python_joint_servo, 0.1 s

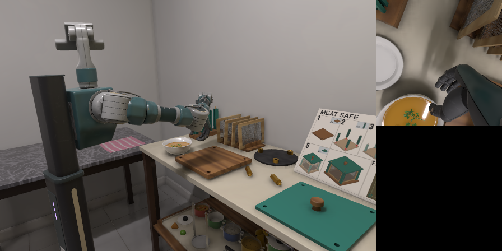R joints 73 21 -63 58 72 -102 64, 612 -73 85, -60 36 -72, 61 -37 -70, 36, tips 15 21 124, 21 72 126, 4 73 125, -12 74 122, -28 75 109. Torso joints 643. Base. Camera -413 -911 476, 73 64 -24, 64 -76 -5
arm.servo_j([1.283, 0.360, -1.102, 1.012, 1.258, -1.776, 1.118])
arm.gripper.move(0.036)
arm.move_thumb(0.015, 0.021, 0.124)
arm.move_index(0.021, 0.072, 0.126)
arm.move_middle(0.004, 0.073, 0.125)
arm.move_ring(-0.012, 0.074, 0.122)
arm.move_little(-0.028, 0.075, 0.109)
torso.move(0.643)
base.move(0.000, 0.000, 0.000)

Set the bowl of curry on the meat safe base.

arm.servo_j([1.266, 0.380, -1.133, 1.058, 1.281, -1.759, 1.149])
arm.gripper.move(0.037)
base.move(0.000, 0.000, -0.001)
